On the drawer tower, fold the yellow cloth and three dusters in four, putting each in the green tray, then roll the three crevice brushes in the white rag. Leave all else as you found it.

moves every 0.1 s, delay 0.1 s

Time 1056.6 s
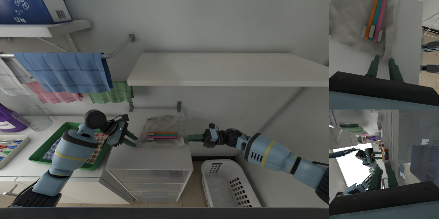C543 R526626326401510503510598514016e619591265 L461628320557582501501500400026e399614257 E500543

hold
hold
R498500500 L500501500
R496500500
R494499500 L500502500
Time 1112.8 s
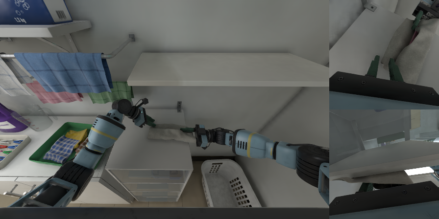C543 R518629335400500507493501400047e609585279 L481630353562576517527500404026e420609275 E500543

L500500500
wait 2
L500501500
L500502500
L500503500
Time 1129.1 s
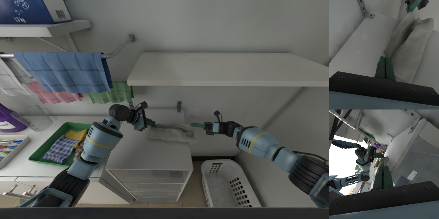C543 R534625348401500513509574567002e609593274 L482626350562572531526518405001e417614269 E500543

R500498497514499498500 L500498498503500500500
R500498497514500498500 L500498498503500500500
R500498497513500498500 L500499498503500500500
R500498497513499499500 L500499498503500500500
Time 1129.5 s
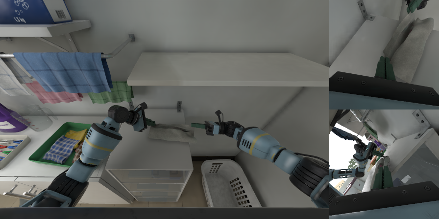C543 R534624347401500512510558581002e609593273 L482625349562571534526522406001e416615267 E500543

R500499496513499499500 L500498498504500500500
R500499496513499498500 L500498498504500500500
R500498496513500498500e503498498 L500499497503500500500
R500498496513500498500 L500499497503500500500
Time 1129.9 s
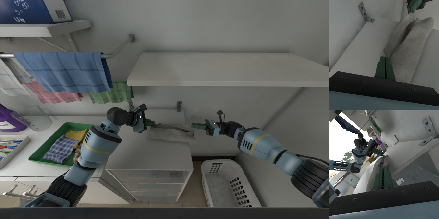C543 R534623346401500511510541591002e610594272 L482624348562569538526527407001e415616265 E500543

R500498496513499498500 L500498497503500500500
R500499496513499498500 L500499497503500500500
R500499496513499499500 L500499497503500500500
R500499496514500499500 L500499497503500500500
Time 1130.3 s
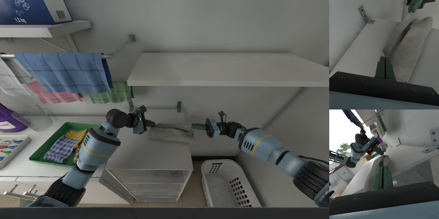C543 R534623344401500510510523597002e611594271 L482624347562567541526531409001e415617263 E500543

R500499496513500498500 L500499497503500500500
R500499496511500498500 L500499497503500500500
R500500497509499499500 L500500498503500500500
R500501498506499499500 L500501498
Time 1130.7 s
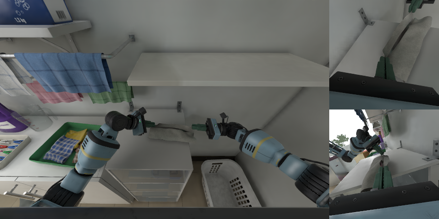C543 R534623342400500510510504599002e612595269 L482623346562565544526535410001e414618261 E500543

R500500499503500500500 L500500499
hold
hold
hold
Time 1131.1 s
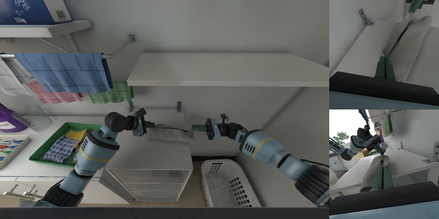C543 R534623342400500510510500600002e612596268 L482624345562565544526536411001e414619260 E500543

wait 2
R500500500501500499500
R500500500503500499500 L500500500501500500500
R500500499504500500500 L499499499502500500500
R500500499504500500500 L498499499502500500500
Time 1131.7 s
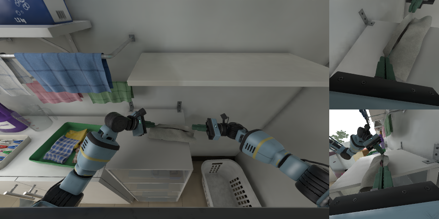C543 R534623342400500510510498600002e612596268 L482623345562565545526537411001e414619260 E500543

R500500499505500499500 L497500499502500500500
R500500499506500499500 L497500499502500500500
R500500499507500499500 L498500499502500499500
R500500499507500499500 L498499499502500499500
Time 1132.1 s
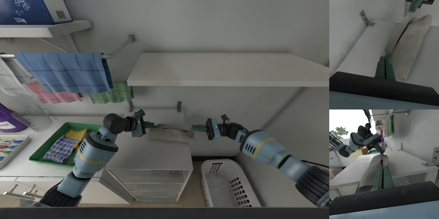C543 R534623341400500510510490599002e612596268 L481623345562563547526540412001e413619258 E500543

R500500498506500499500 L498499499502500500500
R500500498506500500500 L497499499503500500500
R500500499506500500500 L498499499
R500500499505500499500 L498500499502500500500
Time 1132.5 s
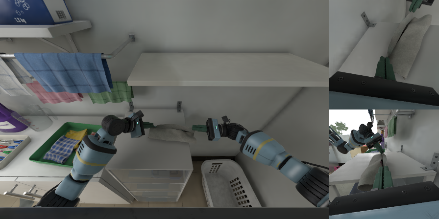C543 R534623341400500510510480598002e612597267 L480623344562561549526542413001e412620256 E500543

R500500500505500499500 L498499499502500500500
R501500500 L498500499
R500500500502500500500
hold
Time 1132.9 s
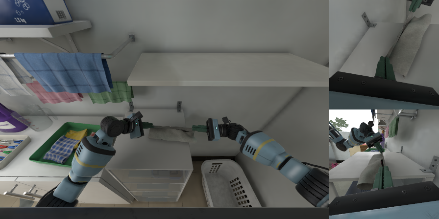C543 R534623341400500510509474596002e612597267 L479623344562560550526544414001e411620255 E500543

hold
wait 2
R500500499501500500500 L500500500501500500500
R500500499503500500500 L500500499502500500500
R500501498505500499500 L499500498502500500500
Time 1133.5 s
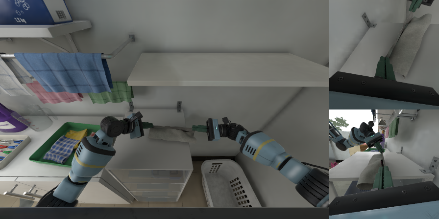C543 R534623340400500510509473596002e612597266 L479623344562560551526545415001e411621255 E500543

R500501497507499499500 L499500498502500500500
R500501497508499499500 L499501497503500500500
R499501497508500499500 L499501497503500500500
R499501497509500499500 L498500497503500500500
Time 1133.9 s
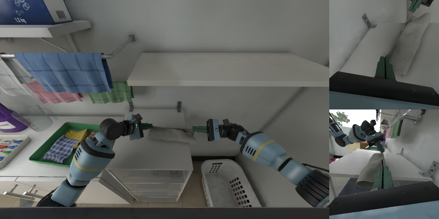C543 R534623339400500509508463592002e612598266 L479623343562558553526548416001e410621253 E500543

R499500497509500499500 L498500497504500500500
R499501497509499499500e501500500 L498501497504500500500
R499501497509499499500 L497501497503500500500
R499501497509500499500 L497500497503500500500
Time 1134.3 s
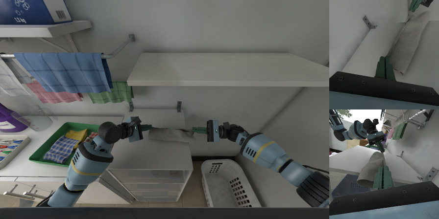C543 R533623338400500508507451587002e612599265 L478623341562555556526552419001e409622250 E500543

R498501497509500499500 L497500496503500500500
R498502496509499499500 L497501496503500500500
R498501496509499499500 L497501497504500500500
R498500497508500499500 L497501497504500501500
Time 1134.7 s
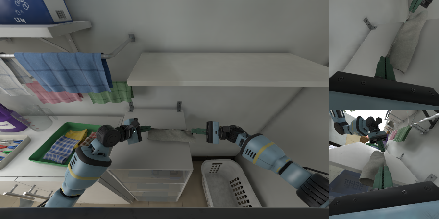C543 R532624336400500508506439579002e612600264 L477623340563552558526556421001e408623247 E500543

R499501497508500499500 L497500496503499501500
R498502496508500500500 L497500496502499500500
R497501496508500500500 L496501496502500500500
R497500497507500499500 L495501497503500500500e492499493
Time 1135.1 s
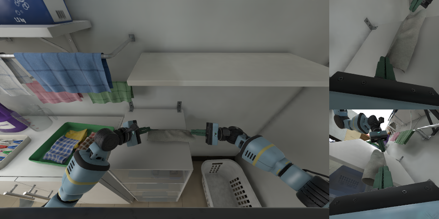C543 R531624335400500508506430571002e612601262 L476623338562550560526559424001e407624243 E500543

R497500497507500499500 L495500496503500500500
R497502496507500499500 L495501496503500500500
R497502496507500499500 L495501496
R497500497507500499500 L495501497502500500500
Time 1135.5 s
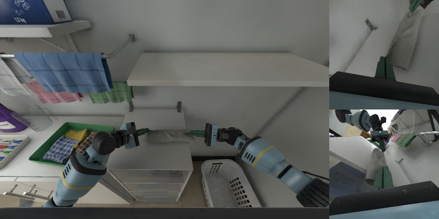C543 R530625333400500507504423563002e612602261 L474624337562547562526562426001e404623240 E500543

R496500497506500500500 L495501497503500500500
R496501497506500500500 L496501497
R497501497505500499500 L496500497502500500500
R499500498503500499500
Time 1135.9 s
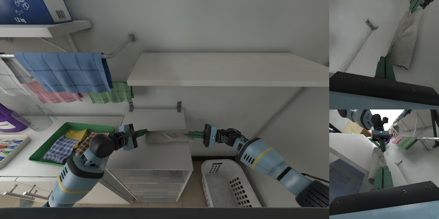C543 R528625332400500507504417556002e611603260 L472624335562545564526565428001e402624237 E500543

hold
hold
L499500499
R500500500
R499500500 L498501500
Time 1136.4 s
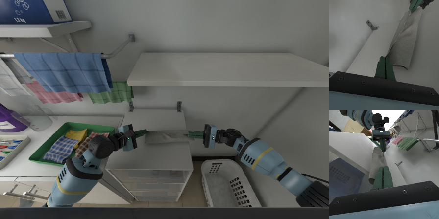C543 R528625332400501507504416554002e612603259 L472624335563545564526565429001e402623236 E500543

R497500500501500500500 L496501500
R496501500 L495500500500499501500
R496501500 L495500500
R496501500501501500500 L495500500
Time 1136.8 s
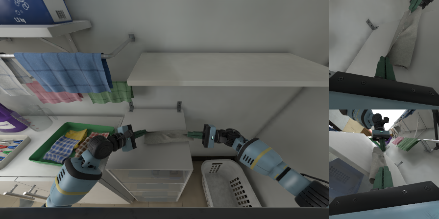C543 R526625332400500507504416554002e611604260 L471624335562545564526565429001e401623236 E500543

R496500500 L495501500499500500500
R496500500 L495500500
R496501500501500500500 L495500500
R495501500 L495500500
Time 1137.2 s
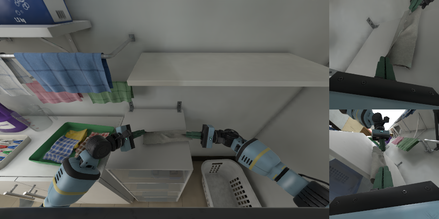C543 R524625332400500508504415553002e610604260 L469624335562546564526565428001e400623236 E500543

R495501500 L495501499
R496501500501500500500 L495501499
R496501500e500499502 L496501500499500501500
R496500500 L496500500
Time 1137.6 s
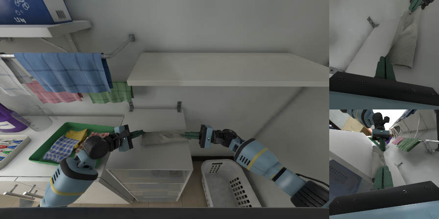C543 R522625332400500508504415552002e609605260 L467624334562546564526564428001e398622235 E500543

R497500500 L497500500
L497500500
R499500499
R499500500
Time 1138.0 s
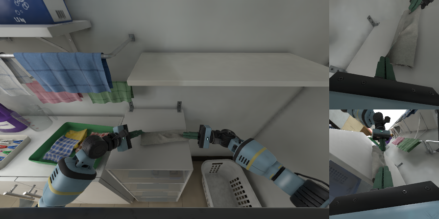C543 R521625331400500508504414552002e609605261 L466624334562547563526564428001e397622235 E500543

hold
hold
L500500499500499500513
L500499498
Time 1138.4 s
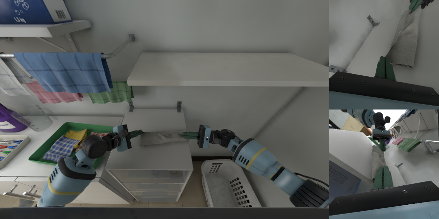C543 R521625331400500508504414552002e609605261 L465624334562547563526564428003e397621235 E500543

L500499497
L500499497
L499499497
L498499497
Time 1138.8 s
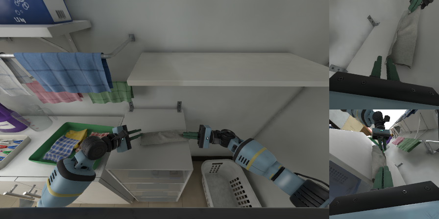C543 R521625331400500508504414552002e609605261 L465624333561547564526564428014e397622234 E500543

L496500496
L494499496
L491498497498501500500
L489497498496501500500
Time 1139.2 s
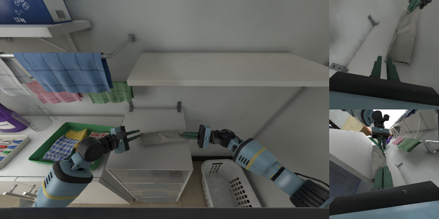C543 R521625331400500508504414552002e609605261 L463623332561547564526564428014e396621232 E500543

L487495498494500500500
L487493498494500500500
L489493498494500500500
L491495499495500500500
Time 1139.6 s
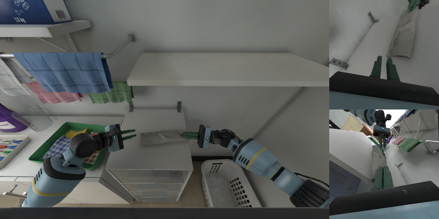C543 R521625331400500508504414552002e609605261 L458621331562552559526558422014e391618234 E500543

L495497500497500500500
hold
hold
R500499500501500500510
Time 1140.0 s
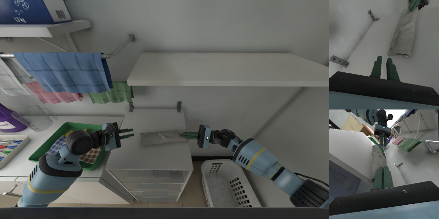C543 R521625331400500508504414552002e609605261 L456620331562554557526554420014e389617235 E500543

hold
R500499500
R501498500
hold
